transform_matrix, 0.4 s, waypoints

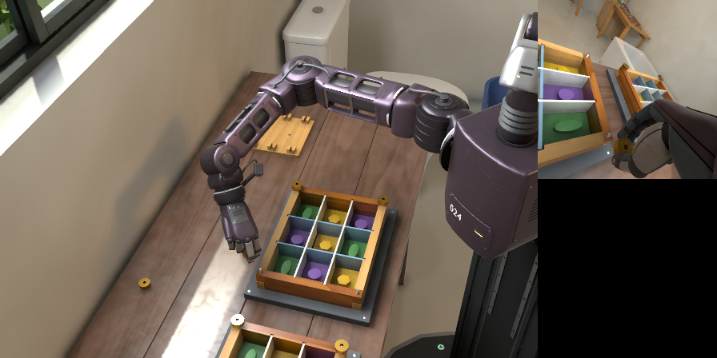R 459 -246 110, 1 1 -100, 9 100 1, 17, tips 12 23 104, 20 51 105, 5 54 105, -9 36 47, -18 35 43. Base. Camera 737 564 1076, -28 -69 -67, -89 44 -7
matrix: -0.996 0.092 0.006 0.459 0.092 0.996 0.007 -0.246 -0.006 0.008 -1.000 0.110; gripper: 0.017; thumb: 0.012 0.023 0.104; index: 0.020 0.051 0.105; middle: 0.005 0.054 0.105; ring: -0.009 0.036 0.047; little: -0.018 0.035 0.043
base: 0.000 0.000 0.000

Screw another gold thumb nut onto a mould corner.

matrix: -0.955 -0.296 0.007 0.449 -0.296 0.955 0.013 -0.223 -0.011 0.010 -1.000 0.103; gripper: 0.002; thumb: 0.013 0.040 0.099; index: 0.018 0.044 0.103; middle: 0.005 0.045 0.101; ring: -0.009 0.036 0.046
